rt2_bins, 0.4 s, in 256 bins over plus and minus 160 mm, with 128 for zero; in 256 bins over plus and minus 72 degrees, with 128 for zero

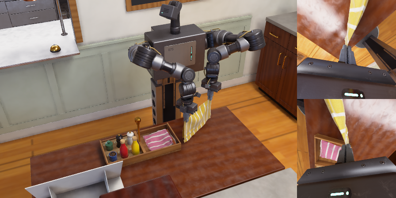R 507 -123 176, 0 0 -100, 85 52 0, 2. L 370 99 177, 0 0 -100, -85 -52 0, 2. Base. Camera 1733 -713 1272, -78 24 -57, 32 95 -4

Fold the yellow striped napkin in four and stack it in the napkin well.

0 126 127 128 128 128 131 247 119 123 127 128 128 132 248 128 128 128
